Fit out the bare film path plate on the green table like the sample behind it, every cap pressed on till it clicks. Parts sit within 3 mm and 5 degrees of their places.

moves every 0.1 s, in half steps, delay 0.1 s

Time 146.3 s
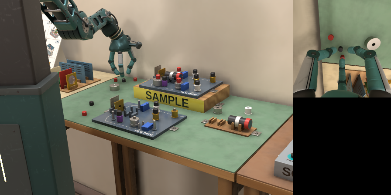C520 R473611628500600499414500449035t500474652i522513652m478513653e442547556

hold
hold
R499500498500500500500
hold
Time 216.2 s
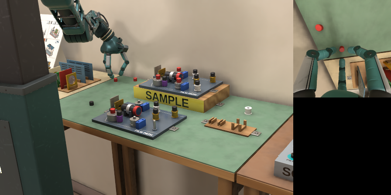C520 R463612632500600500402500480035t500474652i522513652m478513652e443552563

R505512497i496498500
R504518495t500504500m504498500
R503520496t500504500i496498500m504498500
R502516499t500504500i496498500m504498500
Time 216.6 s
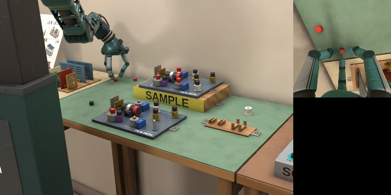C520 R464615632500600500402500480028t500478652i519511652m481511652e443552563

R501510502t500504500i496498500m504498500
R500506500t500504500i496498500m504498500
Rt500504500i496498500m504498500
Rt500504500i496498500m504498500
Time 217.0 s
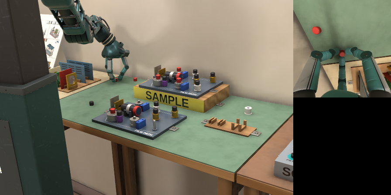C520 R464617632500600500402500480019t500483652i515509652m485509652e443552563

Rt500504500i496498500m504498500
R500498500t500500499i499499500m501500500
R502488495t500503498i495497497m505497497
R505478484t500506497i491495495m509495495
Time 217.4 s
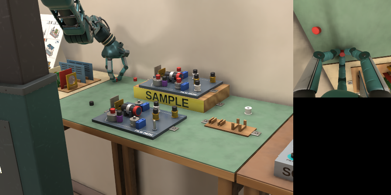C520 R464617632500600500402500480014t500485653i513508653m487507653e443552563

R513470457t500507497i491495494m509495494
R522466427i492495495m508495495
R528468405m507496496
R531470397i493496496
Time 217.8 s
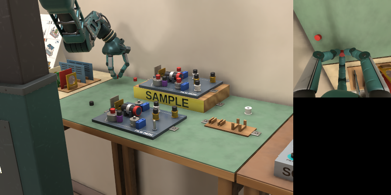C520 R467611624500600500402500480012t500486652i512507652m488507652e444560554

R531474394t500505498
R531478394
R532480392
R532480392
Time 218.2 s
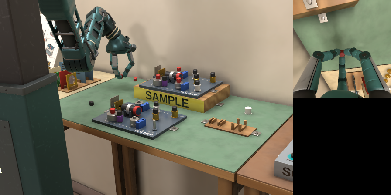C520 R473606602500600501402500480012t500486652i512507652m488507652e446572538

R533482393
R533486393
R532488392
R530490393
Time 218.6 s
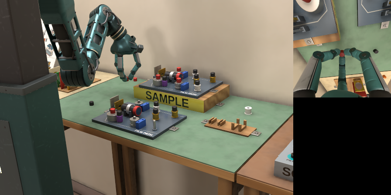C520 R480602580500600501402500480012t500486652i512507652m488507652e447578522

R531494394
R531498397
R527504408
R523508421
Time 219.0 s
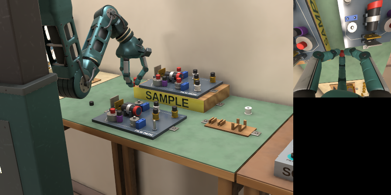C520 R487600557500600500402500480012t500486652i512507652m488507652e445582507

R518516440
R513522457
R508522477
R502518492
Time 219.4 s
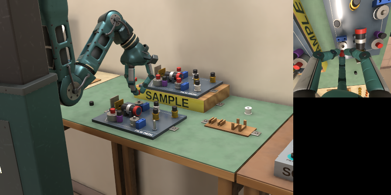C520 R490603545499600500402499480012t500486652i512507652m488507652e440582497

R500510500t500506497i494495497m506496497
R500504500
hold
hold
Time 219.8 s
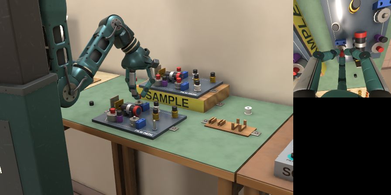C520 R491606543500600500402500480012t500486652i512507652m488507652e439582496

R500504500
R501508502
R501514502i493495497m506495497
R500518500i493495497m506495497
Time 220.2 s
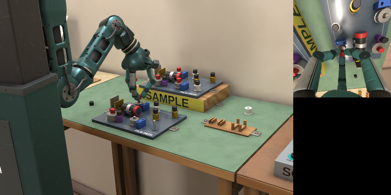C520 R491606543500600500402500480012t500486652i513507652m488507652e438582495

Ri493495497m506495497
Ri493495496m506495497
hold
hold
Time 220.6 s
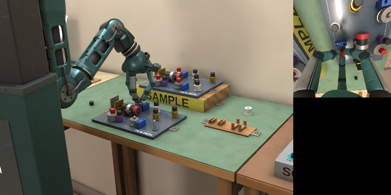C520 R491609543500600500402500480012t500486652i512507652m488507652e437582494

R500504500t500511494i486490491m514491491
R500506500t500520489i476485482m524485482
R500512500t500524485i471482476m529482476
R500518500i471482477
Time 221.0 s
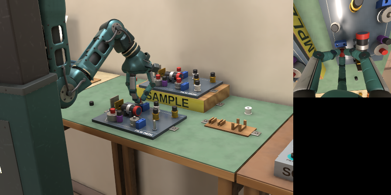C520 R491609543500600500402500480010t500487651i512507652m489507651e437582494

R500524500i471482477m528483478
R500530500i472482478m528483479
R500530500t500522487m529483478
R500526500
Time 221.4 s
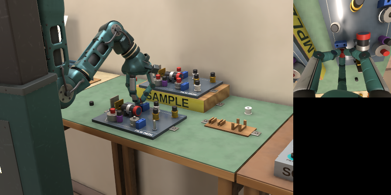C520 R491610543501600501402501480009t500488650i511507651m489506650e437582494

R500512500
R500498500
R502496499
hold
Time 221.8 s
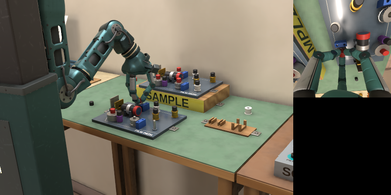C520 R491610543500600500402500480009t500487651i512507651m489506651e437582494

hold
hold
R502498499t500512494i484491490m516491490
R500496500t500501500i499500500m501500500
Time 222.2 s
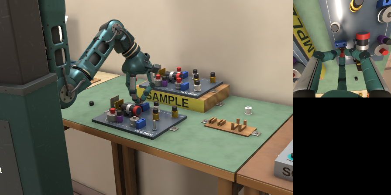C520 R491609543500600500402500480010t500487651i512507651m489506651e437582494

Rt500499500i501500500m499500500
R501494502t500499500i501501500m499501500
R500484504500502500500t500498499i501501499m499501499
R499476514t500498499i501501499m499501499
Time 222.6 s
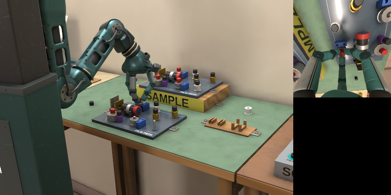C520 R491609543500600500402500480014t500485652i514508652m487508652e437582494

R497472540502504499500t500491500i507504500m492504500
R496474568502504499500t500491501m492505501
R495480591502506499500i507504501m493504501
R494486603502506499500t500496501m496502501
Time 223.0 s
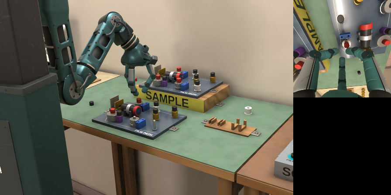C520 R491603551501600501402501482027t500478651i519511652m482510651e443582501

R492490607502506499500
R492494607502506499500
R492498607502506499500
R495500608504504498500
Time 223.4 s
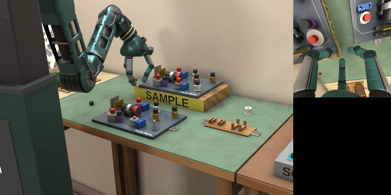C520 R489601573501600501401502487034t500474652i522513652m478512652e449579518

R495502608504504498500
R494506606504506498500
R492508607504506498500
R492510607504504498500
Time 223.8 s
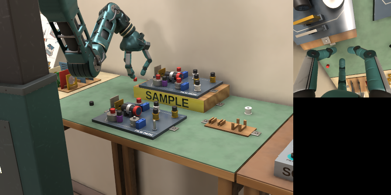C520 R488602595503600502400503490035t500474652i522513652m478513652e451573535

R494514603504504500500
R494518599504506500500
R494522585
R493524572502504499500
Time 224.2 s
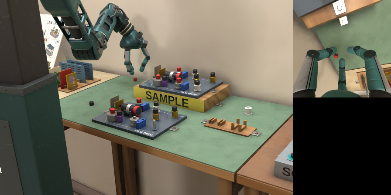C520 R486605617503600504400504494035t500474652i522513652m478513652e452562551

R496528552502504499500
R498530535504504498500
R501526518
R501518506
